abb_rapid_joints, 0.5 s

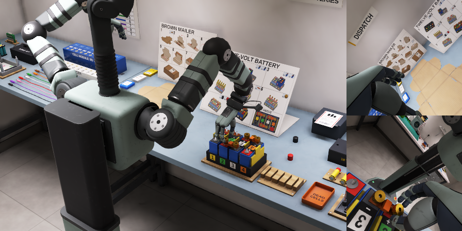R joints 130 3 0 93 -18 -73 -154, 420 -199 129, 0 0 -100, -97 23 0, 25, tips 12 21 104, 20 58 105, 5 59 105, -8 34 56. L joints 170 60 50 103 84 -19 -53, 435 359 400, 0 0 -100, -100 0 0, 81, tips 13 10 103, 18 -89 104, 3 -89 105, -11 -90 102. Torso joints 740. Base. Camera -822 -1018 1087, 66 57 -50, 63 -78 -6
T_ROB_R: MoveAbsJ [130.0,3.3,-0.4,92.7,-17.5,-72.8,-153.6], vmax, fine, tool0;
T_ROB_R: g_MoveTo 25.2;
T_ROB_R: Set_thumb [12.4,20.5,104.2];
T_ROB_R: Set_index [19.9,57.9,105.2];
T_ROB_R: Set_middle [4.8,58.7,104.9];
T_ROB_R: Set_ring [-8.1,33.9,55.7];
T_ROB_L: MoveAbsJ [170.0,59.9,50.3,103.1,84.5,-19.2,-53.1], vmax, fine, tool0;
T_ROB_L: g_MoveTo 80.6;
T_ROB_L: Set_thumb [12.6,10.3,103.3];
T_ROB_L: Set_index [17.7,-89.0,104.3];
T_ROB_L: Set_middle [3.4,-89.5,105.3];
T_ROB_L: Set_ring [-10.5,-90.1,102.1];
Set_torso [740.0];
Set_base [0.0,0.0,0.0];

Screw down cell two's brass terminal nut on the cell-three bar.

T_ROB_R: MoveAbsJ [129.4,-12.0,-11.0,92.1,-30.1,-73.0,-167.0], vmax, fine, tool0;
T_ROB_R: Set_thumb [12.3,20.6,104.2];
T_ROB_R: Set_index [19.1,58.4,105.2];
T_ROB_R: Set_middle [4.9,58.6,104.8];
T_ROB_R: Set_ring [-8.1,33.9,55.8];
T_ROB_L: MoveAbsJ [169.9,59.8,50.4,103.1,84.4,-19.3,-53.0], vmax, fine, tool0;
